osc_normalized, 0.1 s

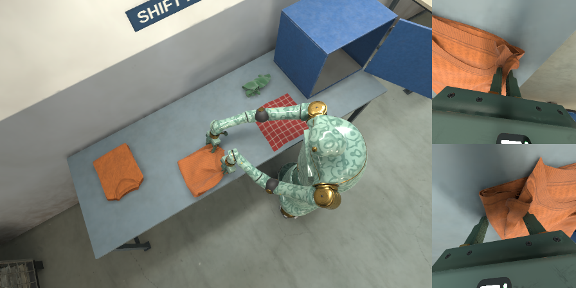R 742 -135 26, 31 33 -89, -57 81 10, 72. L 637 39 27, 35 23 -91, -55 84 0, 10. Base. Camera 495 468 1547, 12 -38 -92, -99 -6 -11

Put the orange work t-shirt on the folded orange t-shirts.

[0.003, -0.003, -0.023, 0.000, 0.000, 0.000, -0.31, 0.000, 0.000, 0.000, 0.000, 0.000, 0.000, 0.90, 0.000, 0.000, 0.000]
